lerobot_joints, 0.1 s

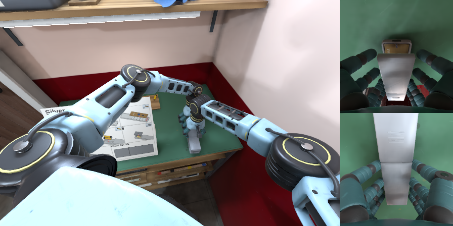R joints 80 -16 -110 49 94 -70 -59, 472 115 47, 1 0 -100, -57 82 0, 42, tips 19 -29 130, 19 29 131, -19 29 131, -19 -29 131. L joints 84 21 -119 56 -60 68 -29, 526 153 25, -23 -16 -96, 57 -82 0, 60, tips 19 38 120, 19 -38 121, -19 -37 120, -19 37 120. Torso joints 731. Base. Head 31 50. Camera 120 42 626, 54 33 -77, 52 -85 0
{"right_j1.pos": 80.2, "right_j2.pos": -15.6, "right_j3.pos": -109.8, "right_j4.pos": 48.9, "right_j5.pos": 93.7, "right_j6.pos": -70.4, "right_j7.pos": -59.4, "right_grip.pos": 37, "right_thumb_x.pos": 18.5, "right_thumb_y.pos": -28.9, "right_thumb_z.pos": 130.0, "right_index_x.pos": 18.6, "right_index_y.pos": 29.2, "right_index_z.pos": 130.6, "right_middle_x.pos": -18.6, "right_middle_y.pos": 29.3, "right_middle_z.pos": 130.9, "right_ring_x.pos": -18.6, "right_ring_y.pos": -28.8, "right_ring_z.pos": 130.9, "left_j1.pos": 84.0, "left_j2.pos": 20.9, "left_j3.pos": -119.0, "left_j4.pos": 55.7, "left_j5.pos": -59.9, "left_j6.pos": 68.4, "left_j7.pos": -29.4, "left_grip.pos": 54, "left_thumb_x.pos": 18.6, "left_thumb_y.pos": 38.4, "left_thumb_z.pos": 120.3, "left_index_x.pos": 18.6, "left_index_y.pos": -38.1, "left_index_z.pos": 120.6, "left_middle_x.pos": -18.6, "left_middle_y.pos": -36.9, "left_middle_z.pos": 120.4, "left_ring_x.pos": -18.6, "left_ring_y.pos": 36.7, "left_ring_z.pos": 120.2, "t1.pos": 731.2, "forward.pos": 0.0, "left.pos": 0.0, "turn_left.pos": 0.0, "pan.pos": 31.4, "tilt.pos": 50.4}

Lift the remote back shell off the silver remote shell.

{"right_j1.pos": 80.2, "right_j2.pos": -16.0, "right_j3.pos": -109.5, "right_j4.pos": 47.9, "right_j5.pos": 94.2, "right_j6.pos": -71.3, "right_j7.pos": -60.2, "right_grip.pos": 24, "right_thumb_x.pos": 18.5, "right_thumb_y.pos": -0.8, "right_thumb_z.pos": 119.9, "right_index_x.pos": 18.6, "right_index_y.pos": -14.7, "right_index_z.pos": 107.4, "right_middle_x.pos": -18.6, "right_middle_y.pos": -14.6, "right_middle_z.pos": 107.4, "right_ring_x.pos": -18.6, "right_ring_y.pos": 15.2, "right_ring_z.pos": 108.3, "left_j1.pos": 87.5, "left_j2.pos": 22.7, "left_j3.pos": -118.6, "left_j4.pos": 58.7, "left_j5.pos": -59.9, "left_j6.pos": 70.5, "left_j7.pos": -28.1, "left_grip.pos": 54, "left_thumb_x.pos": 18.6, "left_thumb_y.pos": 37.6, "left_thumb_z.pos": 119.6, "left_index_x.pos": 18.6, "left_index_y.pos": -38.6, "left_index_z.pos": 120.5, "left_middle_x.pos": -18.6, "left_middle_y.pos": -36.9, "left_middle_z.pos": 119.7, "left_ring_x.pos": -18.6, "left_ring_y.pos": 36.9, "left_ring_z.pos": 120.0, "t1.pos": 731.2, "forward.pos": 0.2, "left.pos": -0.1, "turn_left.pos": 0.0, "pan.pos": 31.4, "tilt.pos": 50.4}
